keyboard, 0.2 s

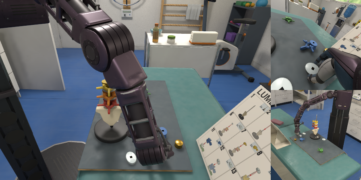R 76 502 387, -21 94 25, 77 -1 64, 21, tips 13 13 105, 13 58 106, 6 37 62, -8 34 55, -18 33 50. Base. Camera 525, 1 53 85, 100 -2 0

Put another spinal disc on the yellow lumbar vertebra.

> x17 thumb 1 11 -2 index 2 -11 -4 middle 0 0 -2 ring 0 -1 -3 little 1 0 -1
